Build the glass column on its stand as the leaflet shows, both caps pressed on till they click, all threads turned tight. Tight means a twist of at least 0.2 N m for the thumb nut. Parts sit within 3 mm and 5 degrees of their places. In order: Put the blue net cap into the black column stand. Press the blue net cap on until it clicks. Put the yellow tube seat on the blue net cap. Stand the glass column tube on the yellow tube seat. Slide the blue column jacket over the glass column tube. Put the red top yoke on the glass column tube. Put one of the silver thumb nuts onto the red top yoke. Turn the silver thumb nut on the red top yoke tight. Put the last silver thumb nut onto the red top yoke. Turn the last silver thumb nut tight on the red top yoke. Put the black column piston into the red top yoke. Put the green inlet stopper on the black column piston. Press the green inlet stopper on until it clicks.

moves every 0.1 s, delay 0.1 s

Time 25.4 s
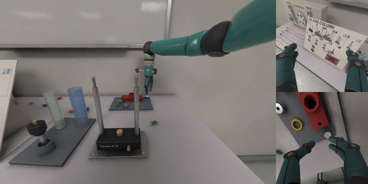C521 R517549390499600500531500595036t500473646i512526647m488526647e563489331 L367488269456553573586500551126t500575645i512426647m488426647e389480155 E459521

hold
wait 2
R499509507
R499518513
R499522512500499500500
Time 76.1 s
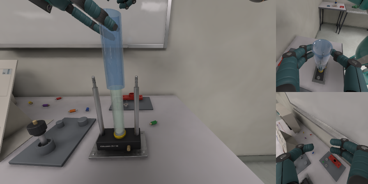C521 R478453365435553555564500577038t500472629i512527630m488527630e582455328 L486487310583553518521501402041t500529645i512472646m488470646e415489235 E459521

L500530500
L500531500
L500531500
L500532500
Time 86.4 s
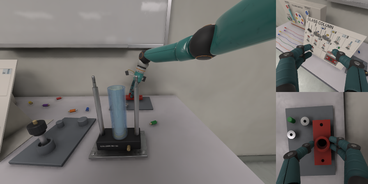C521 R492556392466594499499500600036t500473646i512525647m488527647e553491331 L368488271458553573586499550054t500536645i512465646m488465647e389483157 E459521

Ri500495500m500499500
Rt500507498i500497499m500496499
Rt500519495i500491497m500489497
Rt500528490i500484494m500482494
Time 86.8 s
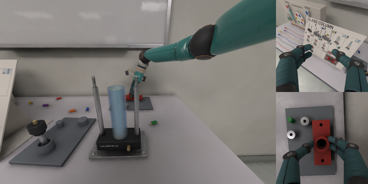C521 R492556392466594500499500600035t500473645i512523647m488526647e553491331 L368488271458553573586499550054t500536645i512465646m488465647e389483157 E459521

Rt500529488i500481493m500478492
Ri500480493m500476492
Rt500526489
hold
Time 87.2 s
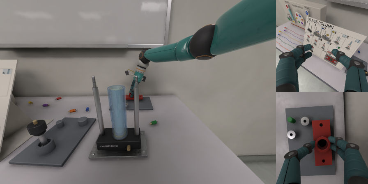C521 R492556392466594500499500600032t500476645i512523646m488528647e553491331 L368488271458553573586499550054t500536645i512465646m488465647e389483158 E459521

hold
R500490498
R500478495
R500468490500500501500
R500465485500500502500
R499462482500501504500e529482501
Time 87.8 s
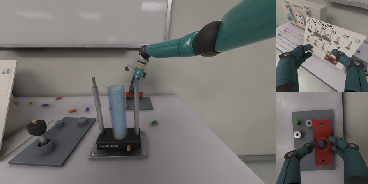C521 R492547388465594500499500600032t500476645i512523646m488528647e561487332 L368488271458553574586499550054t500536645i512465646m488465647e389483157 E459521

R495458482501503506500
R493455483501505508500
R491454483500505509500
R490452485500505510500
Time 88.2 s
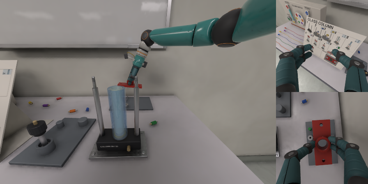C521 R490529381457590503504499600032t500476645i512523646m488528647e573479331 L368489271458553573586499550054t500536645i512465646m488465647e389484157 E459521

R490451485501506510500
R490452484501506510500
R490452484501506510500
R490452484500505510500e512483497
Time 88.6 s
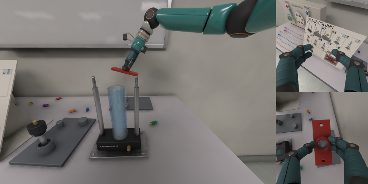C521 R485508374445583509513498599032t500476645i512523646m488528647e580473330 L368488271458553573586499550054t500536645i512465646m488465647e389484157 E459521

R490452484501505510500e510482497
R490455485501505510500e509485497
R491458486501505509500t500525491m500475491
R494469489500504507500
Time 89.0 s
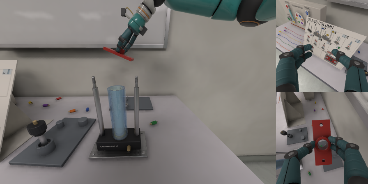C521 R481490368436575514520499598032t500476645i512523646m488528647e583468329 L368488271458553574586499550054t500536645i512465646m488465647e389484157 E459521

R495477493500503505500
R497490496
R499497499
hold
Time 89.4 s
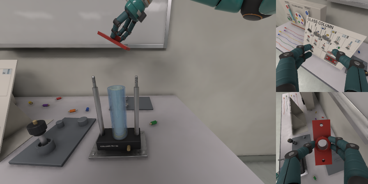C521 R479480365431570517525500597032t500476645i512523646m488528647e584465329 L368488271458553573586499550054t500536645i512465646m488465647e389483157 E459521

hold
hold
B500501495
B500502487
B501503478
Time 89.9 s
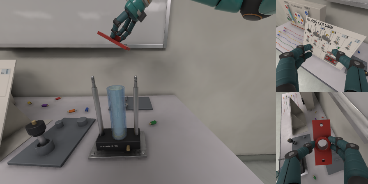C521 R479480365431570517525501597032t500476645i512523646m488528647e583465329 L368488271458553573586499550054t500536645i512465646m488465647e389483157 E459521

B501504470
B501505461
B502506453
B502507445
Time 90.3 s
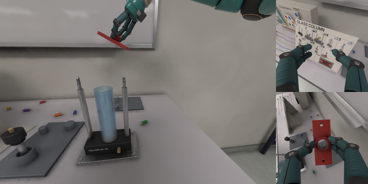C521 R479480365431570517525500597032t500476645i512523646m488528647e584465329 L368488271458553573586499550054t500536645i512465646m488465647e389483157 E459521

B502508439
B503509433
B503510428
B503510424
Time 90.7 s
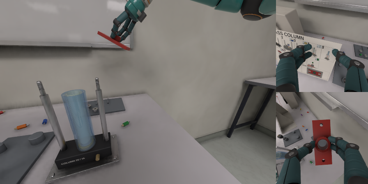C521 R479480365431570517525500597032t500476645i512523646m488528647e584465329 L368488271458553573586499550054t500536645i512465646m488465647e389483157 E459521

B503510421
B503511419
B503511418
B504511418
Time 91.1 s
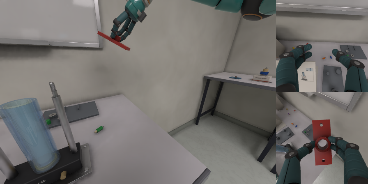C521 R479480365431570517525501597032t500476645i512523646m488528647e584465329 L368488271458553573586499550054t500536645i512465646m488465647e389483158 E459521

B504511418
B503511420
B503510423
B503509427
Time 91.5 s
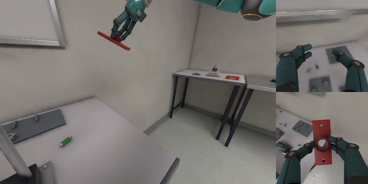C521 R479480365431570517525501597032t500476645i512523646m488528647e581465331 L368488271458553573586499550054t500536645i512465646m488465647e391483154 E459521

B503509432
B502508438
B502507444
B502506452
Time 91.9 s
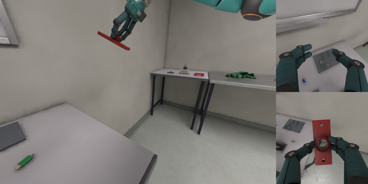C521 R479480365431570517525501597032t500476645i512523646m488528647e584465329 L368488271458553573586499550054t500536645i512465646m488465647e389483158 E459521

Rt500524490m500474490 B502506459
B501505467
B501503476
B500502486
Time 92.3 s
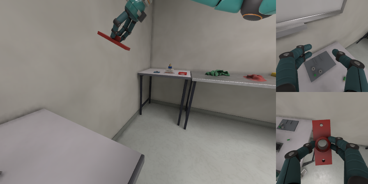C521 R479480365431570517525501597032t500476645i512523646m488528647e583465329 L368488271458553573586499550054t500536645i512465646m488465647e389483156 E459521

B500501494
hold
hold
hold
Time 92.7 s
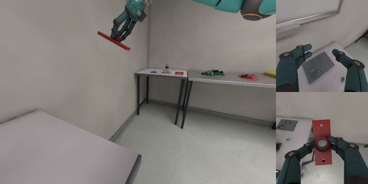C521 R479480365431570517525500597032t500476645i512523646m488528647e584465329 L368488271458553573586499550054t500536645i512465646m488465647e389483157 E459521

hold
E501500
E513500
E537500
E568500
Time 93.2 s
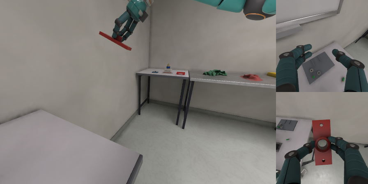C521 R486480366432570521529500596032t500476645i512523646m488528647e589465324 L370488277461553575589499546054t500536645i512465646m488465647e385483163 E462521

E599500
E626500
E646500
E658500
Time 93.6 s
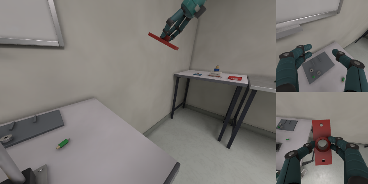C521 R553480357450570550571500571032t500476645i512523646m488528647e624465272 L409488332501553585600499499054t500536645i512465646m488465647e369483224 E490521

E660500
E654500
E639500
E615500
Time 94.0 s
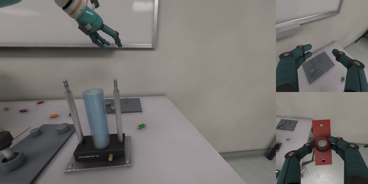C521 R622480297491570570599500512032t500476645i512523646m488528647e626465186 L494488367553553566578499437054t500536645i512465646m488465647e396483306 E528521

E586500
E552500
hold
hold
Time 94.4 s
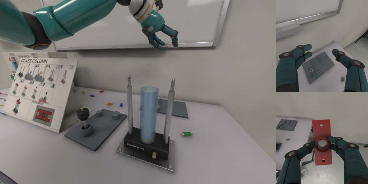C521 R637480259512570570599500483032t500476645i512523646m488528647e609465152 L534488363570553548557499418054t500536645i512465646m488465647e423483333 E545521

hold
hold
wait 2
R488501503499496499500
R474503507498492498500
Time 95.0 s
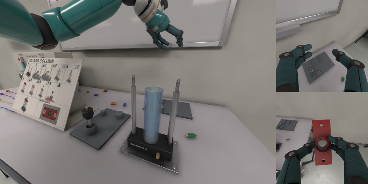C521 R636480257512571570599500483032t500476645i512523646m488528647e608465150 L537488362571553547555499417054t500536645i512465646m488465647e425483334 E546521

R461504512497489498500
R453505515496487497500
R449506515495485497500t500523491i500479492
R448507515495484497500
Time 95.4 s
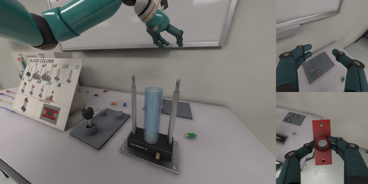C521 R620482262504574567600496499032t500476645i512523646m488528647e609465153 L537488362571553547555499417054t500536645i512465646m488465647e425483334 E546521

R448506515495484497500
R449506516495485497500
R448506516495485497500
R448506516495485497500e502499532
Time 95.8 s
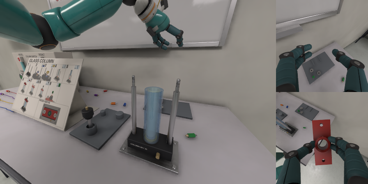C521 R594486269491579560596492525032t500476645i512523646m488527647e611467166 L537488362571553547555499417054t500536645i512465646m488465647e425483334 E546521

R448506515496485497500e500498536
R448506515496484497500e499499538
R448507516495484497500
R448506516495485497500
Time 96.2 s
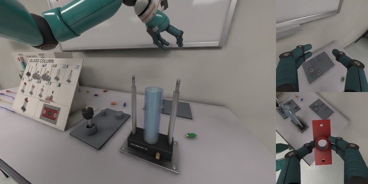C521 R575488275483583553589490545032t500476645i512523646m488527647e611467178 L537488362571553547555499417054t500536645i512465646m488465647e425483334 E546521

R448506516496485497500
R448506515496485497500
R448506515495485497500
R448506516495485497500
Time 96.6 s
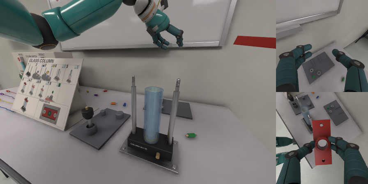C521 R552491282477588542576489564032t500476645i512523646m488527647e607466198 L537488362571553547555499417054t500536645i512465646m488465647e425483334 E546521

R448507516495485497500
R448507515496485496500
R448506515496484497500m500473489
R448506515496485497500
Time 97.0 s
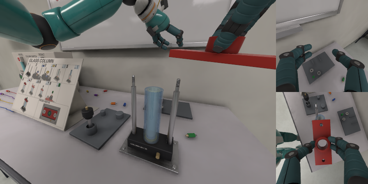C521 R527494289473592528556492582032t500476645i512523646m488527647e593463223 L537488362571553547556499417054t500536645i512465646m488465647e425483334 E546521

R450507515496486497500
R454506514496487497500
R464504511497489498500
R475502507498493499500
